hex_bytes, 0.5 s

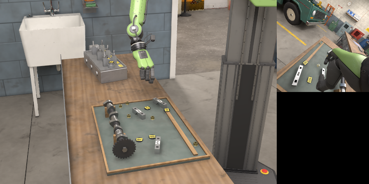R 32 562 1283, 1 100 0, 33 0 -95, 23, tips 17 20 106, 17 74 107, 7 44 74, -10 40 66. Base. Camera 1562, -1 43 90, 100 1 0

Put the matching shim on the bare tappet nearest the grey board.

8087F19E18057F9806C23800800800800800800800800800800800800800800800
